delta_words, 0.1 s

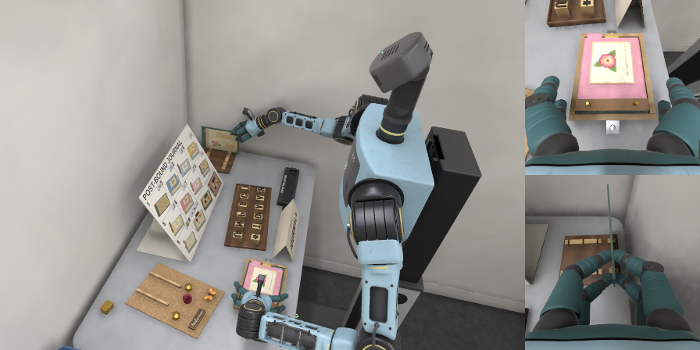R -29 966 1407, -74 64 19, 21 -4 98, 0, tips 19 -6 131, 19 7 131, -19 9 131, -19 -4 130. L 86 1035 659, 15 65 74, 98 0 -21, 112, tips 18 77 124, 19 -76 125, -19 -76 125, -19 76 125. Base. Camera 1083, 6 64 76, 100 -9 0

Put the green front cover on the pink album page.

R left 1 up 20 near 4 tipaway 0t500520488i500470480m500471482r500525483 L left 1 up 29 away 3 cw 1 tipleft 2t500502498i500497498m500497498r500503498 B500500500
